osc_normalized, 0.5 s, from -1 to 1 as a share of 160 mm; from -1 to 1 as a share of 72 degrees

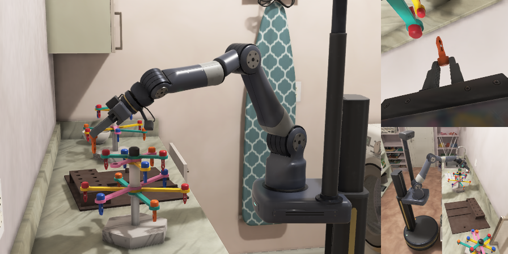R 676 340 328, 78 3 -62, -4 100 0, 21. Base. Camera 400 1821 633, 0 -98 -19, -100 0 0

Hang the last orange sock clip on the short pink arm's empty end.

[-0.389, 0.241, -0.058, -0.002, -0.001, 0.067, 1.00, 0.000, 0.000, 0.000]
